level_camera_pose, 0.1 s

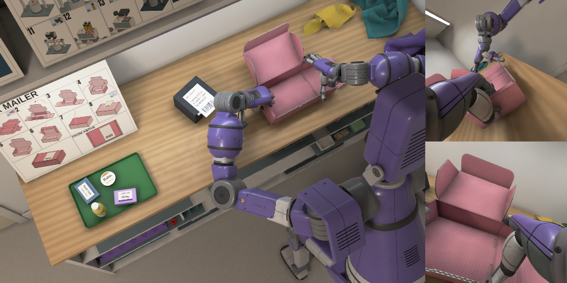R 374 1318 749, -23 97 -9, -37 -1 93, 96, tips 15 -36 106, 21 130 107, 4 131 108, -13 131 104. L 196 1329 651, 22 97 14, -84 26 -49, 5, tips 15 -40 121, 23 -59 124, 6 -59 123, -10 -42 58. Base. Camera 1367, 1 93 36, 100 -1 0
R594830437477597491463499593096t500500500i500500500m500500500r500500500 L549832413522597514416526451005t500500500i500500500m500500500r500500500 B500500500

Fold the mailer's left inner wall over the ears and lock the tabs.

R593831437476597493463498593096t498503502i501498502r501499500 L550835413516598509415518450000t501490497i499505498m499505498r500499498
